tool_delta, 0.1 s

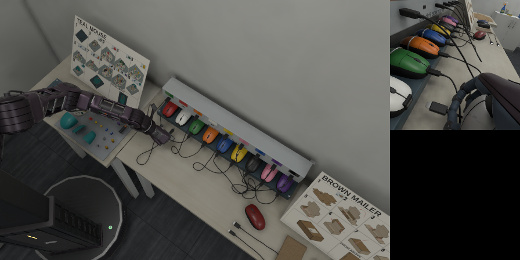R -90 1253 576, 27 90 35, 70 7 -71, 0, tips 16 32 91, 18 43 92, 6 37 56, -8 35 50, -18 34 45. Base. Camera 1293, 2 90 43, 100 -2 0

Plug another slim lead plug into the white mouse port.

R508498513500500500500t499504498i499496498m500500499r500500499l501500499 B500500500
